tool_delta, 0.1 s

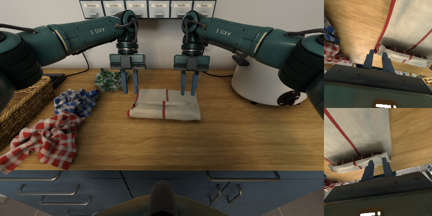R 91 282 398, -3 92 -39, 100 0 -9, 25. L -111 281 406, 0 92 -38, 100 1 0, 25. Base. Head 0 42. Camera 1259, 0 67 74, 100 0 0

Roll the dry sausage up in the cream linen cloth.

R485495496503510511500 L485486496500510500500 B500500500
